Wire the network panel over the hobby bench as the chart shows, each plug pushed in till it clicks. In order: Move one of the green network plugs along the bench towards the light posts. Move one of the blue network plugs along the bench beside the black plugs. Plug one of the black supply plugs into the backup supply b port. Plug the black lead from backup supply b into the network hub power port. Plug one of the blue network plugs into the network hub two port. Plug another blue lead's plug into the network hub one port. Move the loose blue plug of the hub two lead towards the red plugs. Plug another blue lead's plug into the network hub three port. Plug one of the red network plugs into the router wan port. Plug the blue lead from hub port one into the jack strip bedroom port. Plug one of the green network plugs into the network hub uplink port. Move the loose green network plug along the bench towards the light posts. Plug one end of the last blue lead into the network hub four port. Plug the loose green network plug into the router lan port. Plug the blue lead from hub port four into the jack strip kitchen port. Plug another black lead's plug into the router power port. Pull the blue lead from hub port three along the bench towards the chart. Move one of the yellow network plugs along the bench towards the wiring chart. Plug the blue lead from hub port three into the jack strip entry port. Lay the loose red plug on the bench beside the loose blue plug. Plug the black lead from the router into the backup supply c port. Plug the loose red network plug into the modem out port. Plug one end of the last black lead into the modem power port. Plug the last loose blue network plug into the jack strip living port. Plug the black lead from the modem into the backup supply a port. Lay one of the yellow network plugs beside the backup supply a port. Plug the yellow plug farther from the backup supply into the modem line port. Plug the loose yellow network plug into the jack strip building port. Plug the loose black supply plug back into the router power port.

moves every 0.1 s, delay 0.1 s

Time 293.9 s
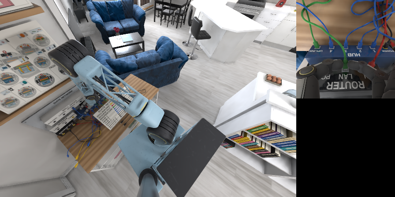C557 R354729390464591519442495419008t500482658i530626655m500514661r470626655e423563346

R494499503500494501500
R493500502500496500500
R494500503
R493500503
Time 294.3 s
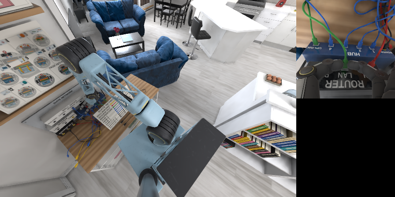C557 R353728390463591517447495415008t500483658i530626655m500514660r470626655e425563350

R492501504
hold
hold
R497501501
